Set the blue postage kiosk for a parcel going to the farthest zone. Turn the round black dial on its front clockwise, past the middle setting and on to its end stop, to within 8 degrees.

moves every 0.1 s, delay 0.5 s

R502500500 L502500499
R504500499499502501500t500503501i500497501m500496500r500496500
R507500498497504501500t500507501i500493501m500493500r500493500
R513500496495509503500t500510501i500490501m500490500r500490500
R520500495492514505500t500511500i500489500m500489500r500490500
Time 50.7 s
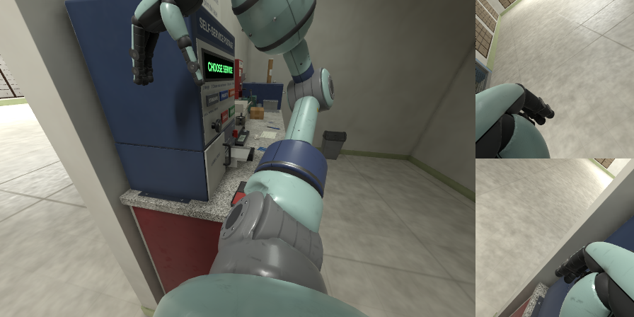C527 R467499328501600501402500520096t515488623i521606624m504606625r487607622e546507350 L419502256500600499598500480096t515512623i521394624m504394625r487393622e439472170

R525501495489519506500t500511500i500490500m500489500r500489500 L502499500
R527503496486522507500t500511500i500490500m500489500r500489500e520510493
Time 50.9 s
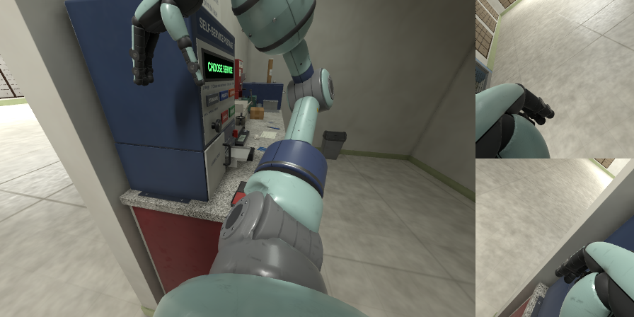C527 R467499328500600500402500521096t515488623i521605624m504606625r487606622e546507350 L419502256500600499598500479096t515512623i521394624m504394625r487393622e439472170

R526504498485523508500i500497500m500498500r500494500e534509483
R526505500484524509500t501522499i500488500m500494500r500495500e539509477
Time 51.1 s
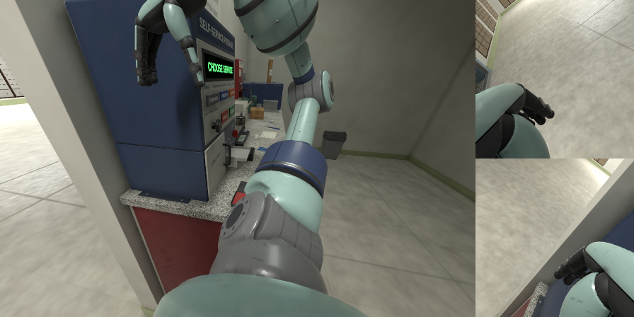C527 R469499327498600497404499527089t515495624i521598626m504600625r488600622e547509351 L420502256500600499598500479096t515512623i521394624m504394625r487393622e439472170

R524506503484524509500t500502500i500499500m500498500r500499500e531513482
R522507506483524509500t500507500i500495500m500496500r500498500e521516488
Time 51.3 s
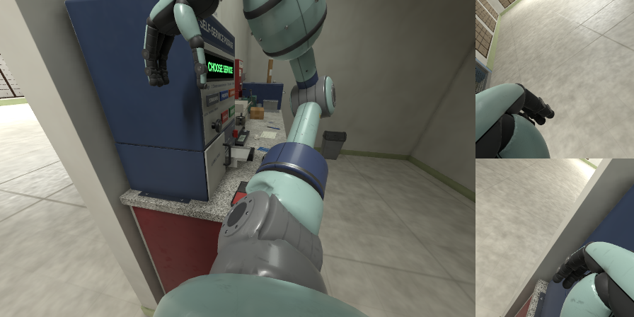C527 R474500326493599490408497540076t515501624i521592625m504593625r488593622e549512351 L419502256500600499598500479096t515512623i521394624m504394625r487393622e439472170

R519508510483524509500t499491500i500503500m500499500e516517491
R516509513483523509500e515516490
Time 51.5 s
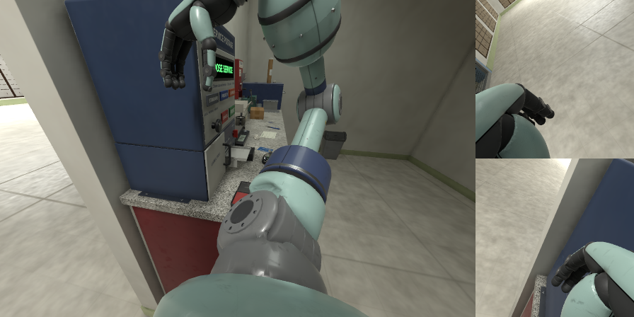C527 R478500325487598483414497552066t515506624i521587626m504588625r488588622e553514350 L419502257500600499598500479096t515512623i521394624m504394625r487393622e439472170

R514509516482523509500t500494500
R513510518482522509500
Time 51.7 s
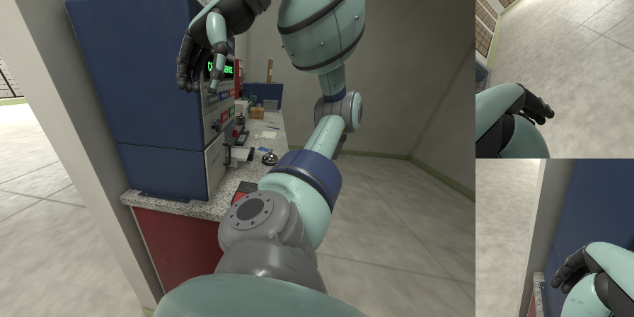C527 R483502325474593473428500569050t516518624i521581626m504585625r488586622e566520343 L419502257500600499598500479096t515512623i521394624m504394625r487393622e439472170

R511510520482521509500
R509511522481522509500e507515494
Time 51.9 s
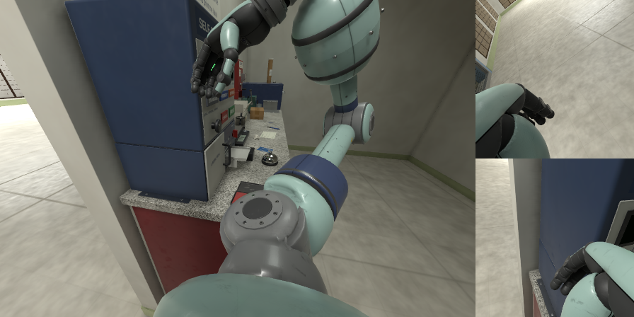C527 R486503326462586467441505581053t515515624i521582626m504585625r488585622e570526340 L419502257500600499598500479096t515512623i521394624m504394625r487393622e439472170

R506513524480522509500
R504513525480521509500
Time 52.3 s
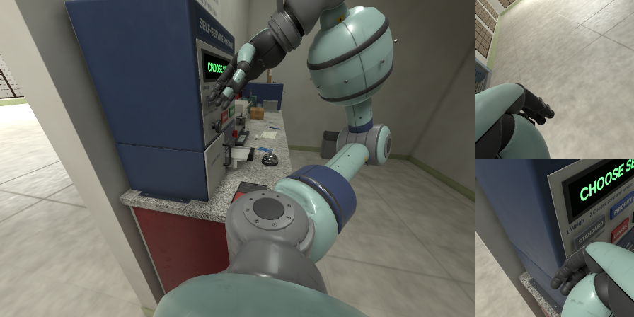C527 R490507334439569461468523592060t515509624i521584626m504585625r488585622e578537334 L419502257500600499598500479096t515512623i521394624m504394625r487393622e439472170

R504516527481521510500e494518507
R504517528481521510500e495518505
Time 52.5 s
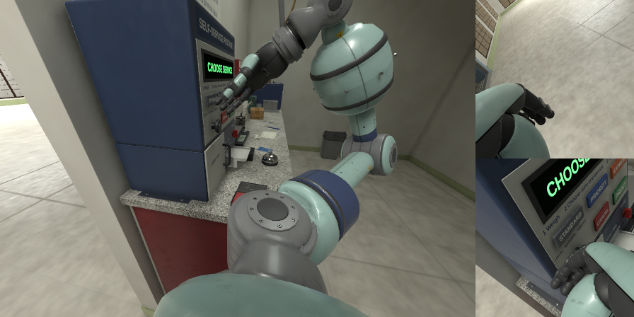C527 R491510339428559463481535592060t515509624i521584626m504585625r488585622e581541331 L419502257500600499598500479096t515512623i521394624m504394625r487393622e439472170

R506519526481521511500e494521504
R509520525481521511500e491526506
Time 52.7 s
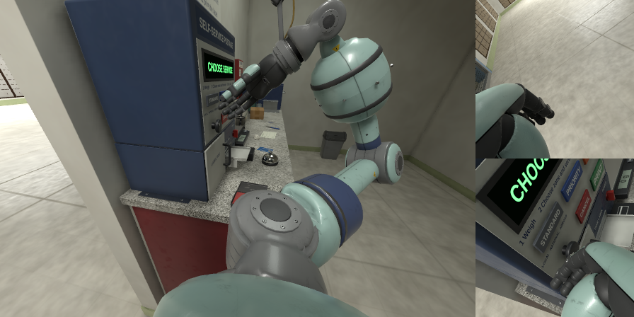C527 R491512344419548466492548587060t515509624i521584626m504585625r488585622e582545329 L419502257500600499598500480096t515512623i521394624m504394625r487393622e439472170

R512522524481521512500e488531506
R513523524482520512500e488531503
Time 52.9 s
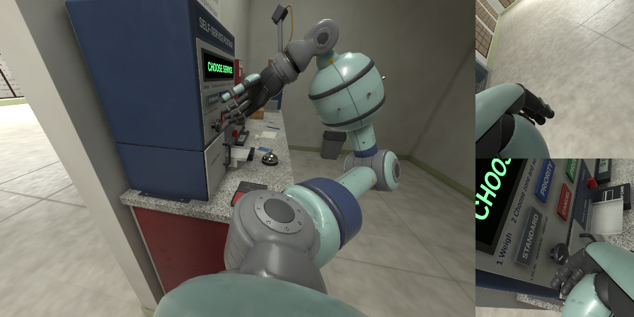C527 R491515349413540471499557582060t515509624i521584626m504585625r488585622e582548329 L419502257500600499598500479096t515512623i521394624m504394625r487393622e439472170

R513523521484518511500e487531502
R512522517486516510500e488527500
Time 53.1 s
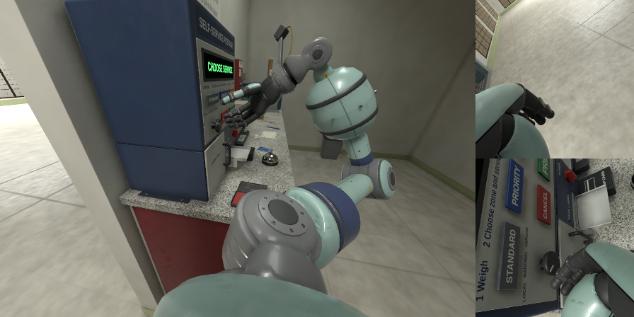C527 R491518355407529480506568573060t515509624i521584626m504585625r488585622e582554329 L419502257500600499598500479096t515512623i521394624m504394625r487393622e439472170

R510517512489512508500e489521502
R507512507492508505500e490513504
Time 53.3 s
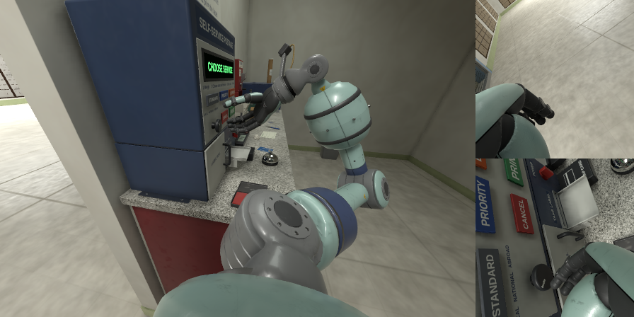C527 R493523363401516495510581558060t515509624i521584626m504585625r488585622e580565328 L419502257500600499598500479096t515512623i521394624m504394625r487393622e439472170

R505507504495505503500e492506506
hold
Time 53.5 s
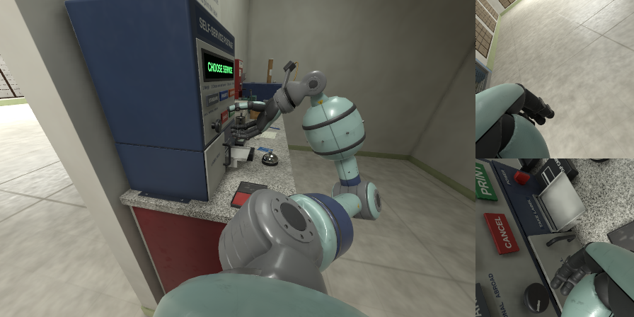C527 R495527367401509504510587549060t515509624i521584626m504585625r488585622e579569327 L419502257500600499598500479096t515512623i521394624m504394625r487393622e439472170

hold
hold
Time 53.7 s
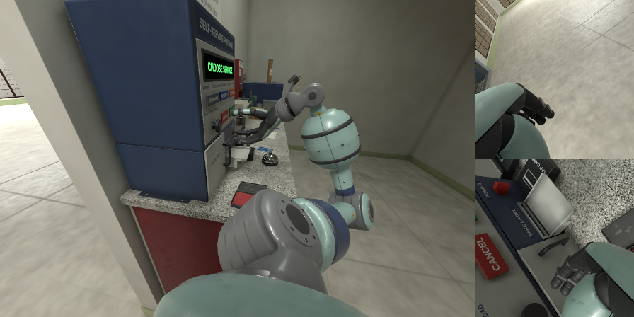C527 R498532371401502516508592538060t515509624i521584626m504585625r488585622e576579326 L419502257500600499598500479096t515512623i521394624m504394625r487393622e439472170

hold
hold
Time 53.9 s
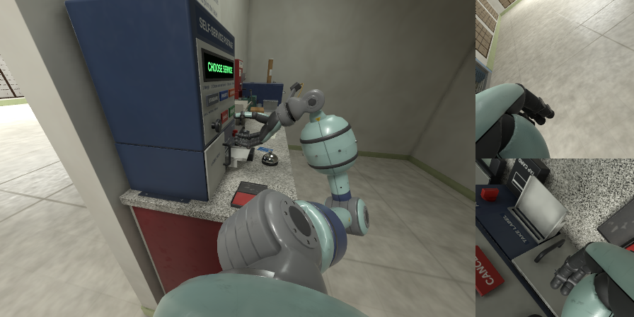C527 R498534372402500519507594534060t515509624i521584626m504585625r488585622e575581326 L419502257500600499598500479096t515512623i521394624m504394625r487393622e439473170

R502499500
R503498500
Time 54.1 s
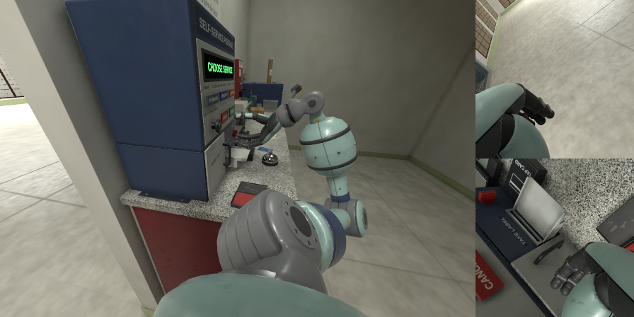C527 R499534372402500521507594533060t515509624i521584626m504585625r488585622e574582325 L419502257500600499598500479096t515512623i521394624m504394625r487393622e439472170

hold
hold
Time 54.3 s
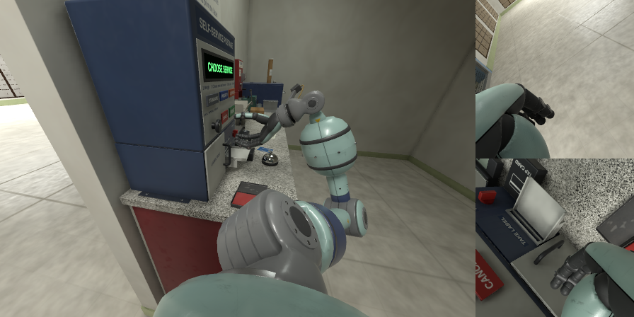C527 R499534372402500521507594533060t515509624i521584626m504585625r488585622e574582325 L419502257500600499598500479096t515512623i521394624m504394625r487393622e439472170

R500499500t500501500
R493498498t500502500m500499500r500499500
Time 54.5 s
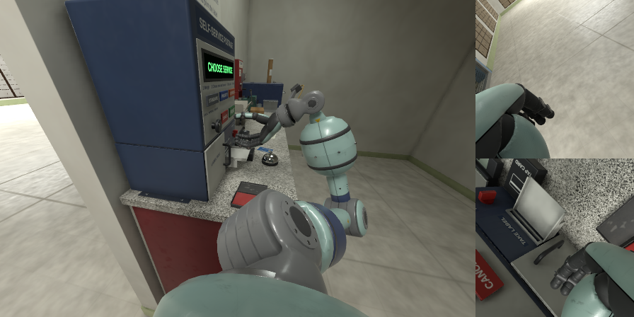C527 R499534372402500520507594533060t515509624i521584626m504585625r488585622e574582325 L419502257500600499598500479096t515512623i521394624m504394625r487393622e439472170

R485497497500499500500t500509500i500496500m500497500r500497500
R479496496t500503500i500498500
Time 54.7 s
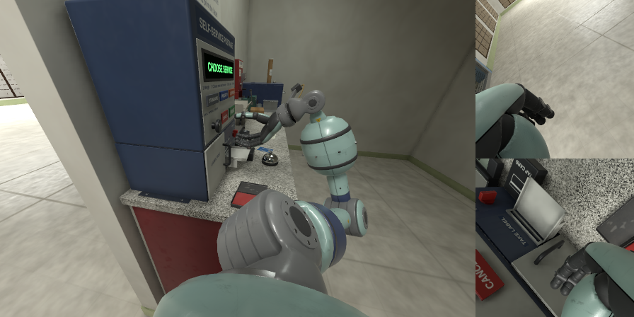C527 R499533372402500520507594533060t515509624i521584626m504585625r488585622e575582326 L419502257500600499598500479096t515512623i521394624m504394625r487393622e439472170

R477496497500499500500t500504500r500495500
R479496499t501512498i500493499m500495499
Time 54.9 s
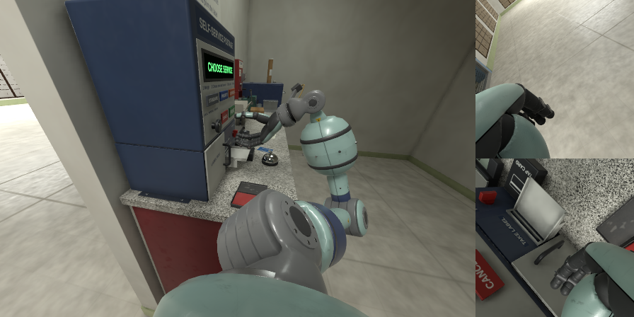C527 R499533372402500520507594533060t515509624i521584626m504585625r488585622e574582326 L419502257500600499598500479096t515512623i521394624m504394625r487393622e439472170

R484498501t500502500i500497500m500497500e491489518
R489499501t500503500i500495500m500495500r500496500
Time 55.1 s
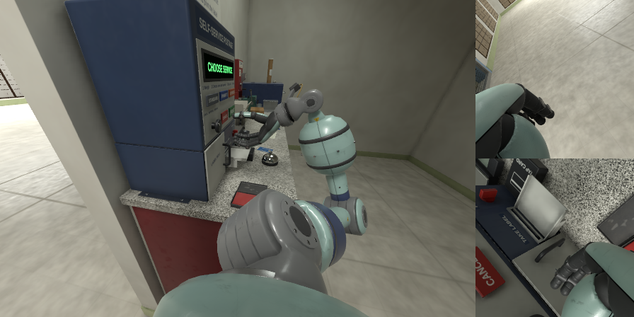C527 R497533372402500520507594533059t515510624i521584626m504584625r488584622e574581326 L419502257500600499598500479096t515512623i521394624m504394625r487393622e439472170

R494499501t499501500i500495500m500496500r500495500
R498499501t500503500i500499500m500495500r500495500
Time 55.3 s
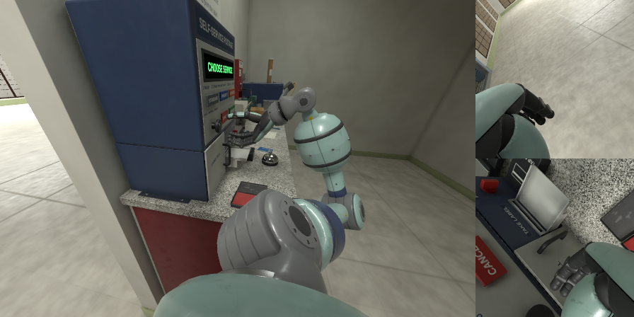C527 R490532371402500519507594533053t515514625i521582626m504582625r488582622e573578330 L419502257500600499598500479096t515512623i521394624m504394625r487393622e439472170

R500499500m500501500r500495500
Rt500503500m500501500r500495500
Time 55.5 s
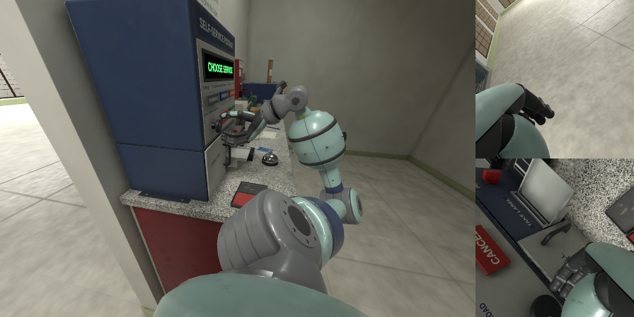C527 R486532371402500519507594533042t516521624i521578625m504579625r488579622e572577332 L419502257500600499598500479096t515512623i521394624m504394625r487393622e439472170

Rr500495500
Rt500503500r500495500
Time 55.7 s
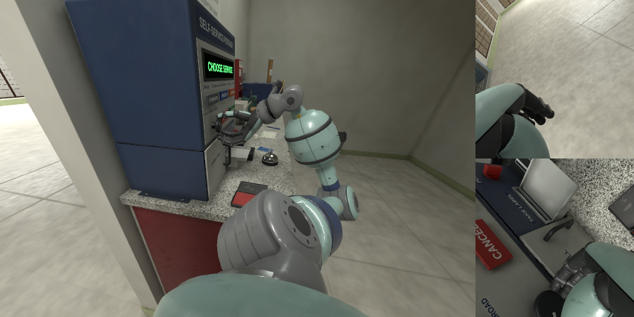C527 R484531371402500519507594533043t515520624i521578626m504577625r488577622e572576333 L419502257500600499598500479096t515512623i521394624m504394625r487393622e439472170

Rt500503500r500495500
Rt500501500i500498500r500503500
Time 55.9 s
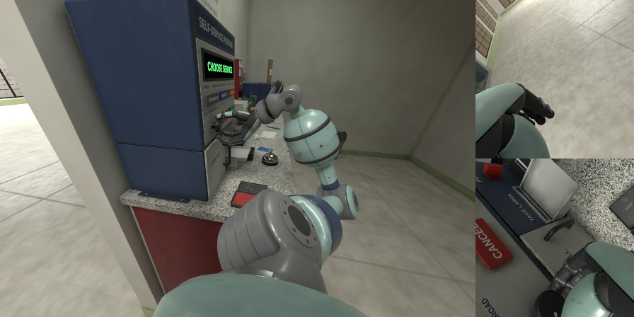C527 R484532371402500519507594533040t515522624i521577625m504576625r488574622e571576333 L419502257500600499598500479096t515512623i521394624m504394625r487393622e439472170

Rt501511497i500492499m500496499r500505500
R501499500499500501500t502521494i499486498m500493499
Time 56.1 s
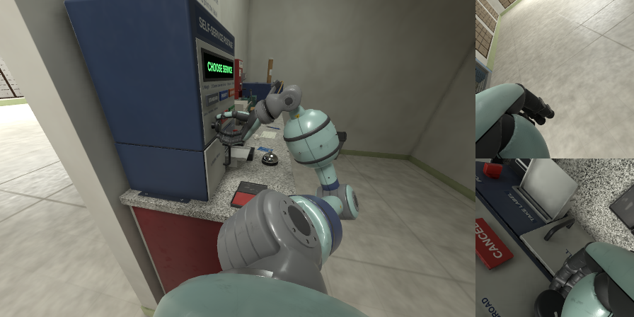C527 R484531371402500519507594533040t515523624i521578625m504577625r488570622e572576333 L419502257500600499598500479096t515512623i521394624m504394625r487393622e439472170

R501499500491500502500t502526492i499483497m500491498
R501499501480500504500t502524492
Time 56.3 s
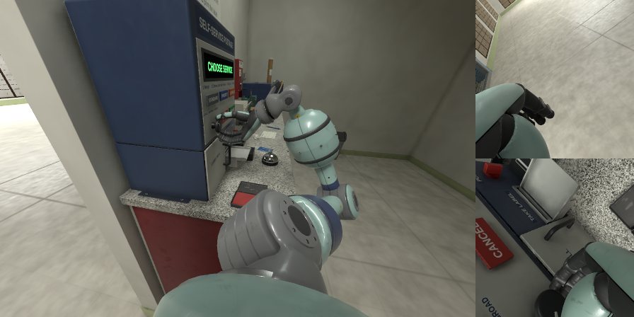C527 R484531371402500519507594533039t515524624i521578625m504577625r488568622e572576333 L419502257500600499598500479096t515512623i521394624m504394625r487393622e439472170

R501499502468500506500t502525492i499482496m501491498r500499500e492486516
R501500502458500509500
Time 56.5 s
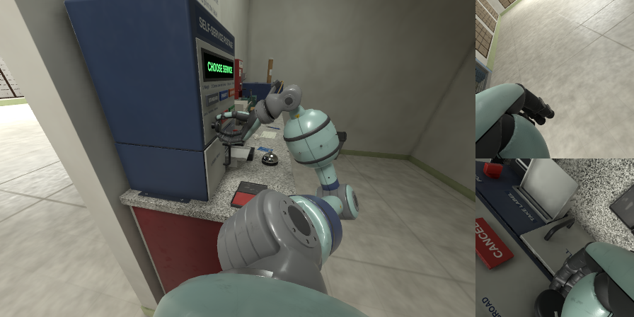C527 R484531371402500519507594534039t515524624i521578626m504578625r488569622e571576333 L419502257500600499598500479096t515512623i521394624m504394625r487393622e439472170

R501500502452500510500
R502500502451500510500e493493511
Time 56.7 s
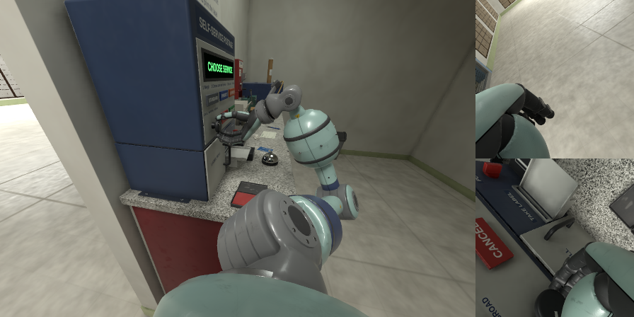C527 R484531371402500519506595532036t515526624i521577625m504576625r488572622e571576333 L419502257500600499598500479096t515512623i521394624m504394625r487393622e439472170

R502501502450500510500
R501501502450500511500
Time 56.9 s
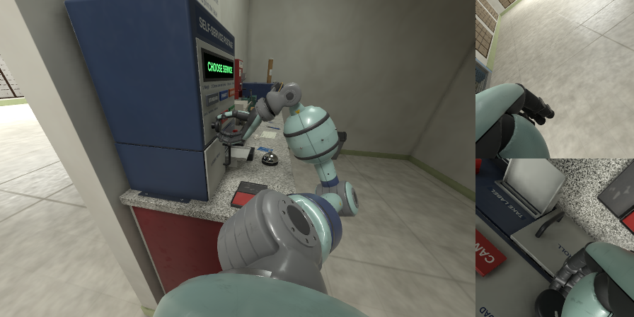C527 R484531372402500519503599514035t515527624i521577625m504576625r488572622e571575334 L419502257500600499598500479096t515512623i521394624m504394625r487393622e439472170

R502501502455500510500e496504502
R502501502461500508500
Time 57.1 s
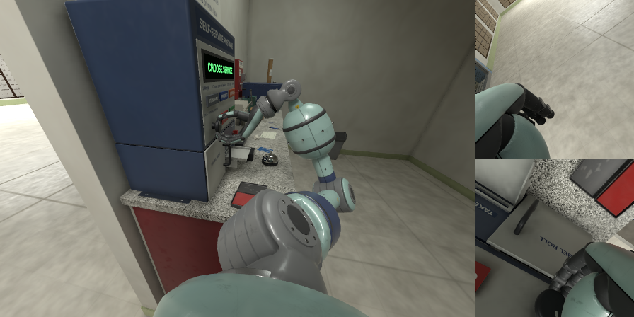C527 R484532372402500519494596472035t515527624i521577625m504576625r488571622e570572336 L419502257500600499598500479096t515512623i521394624m504394625r487393622e439472170

R501501501470500506500
R502500501477500505500
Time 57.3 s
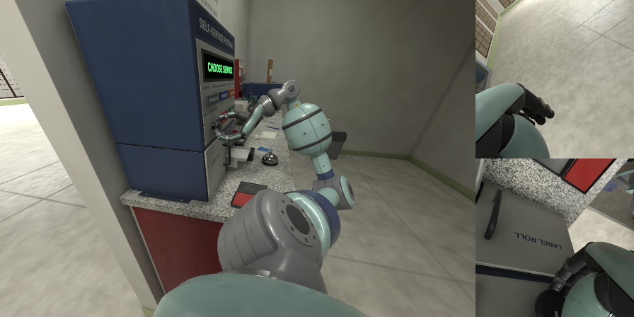C527 R484532372402500519488578439035t515527624i521577625m504576625r488571622e570572337 L419502257500600499598500479096t515512623i521394624m504394625r487393622e439472170

R502500501483500504500
R501500501487500503500e495503503
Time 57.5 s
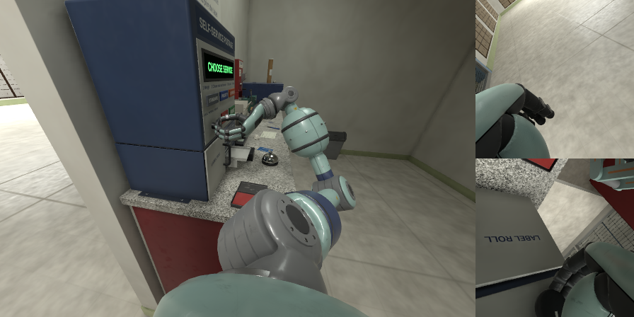C527 R484532373402500519484552416035t515527624i521577625m504576625r488571622e570574336 L419502257500600499598500479096t515512623i521394624m504394625r487393622e439472170

R502500501492500502500
R502500501495500502500
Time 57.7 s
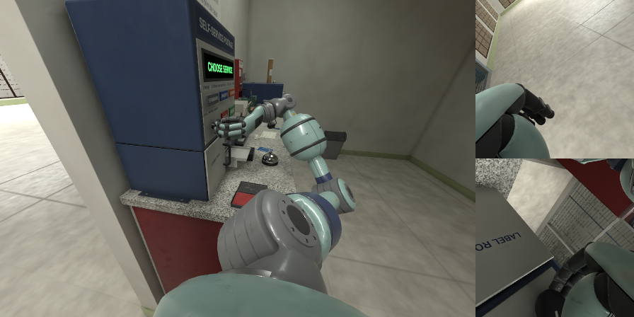C527 R484533373402500519482530406035t515527624i521577625m504576625r488571622e570575335 L419502257500600499598500479096t515512623i521394624m504394625r487393622e439472170

Rt506524492m500489497
hold
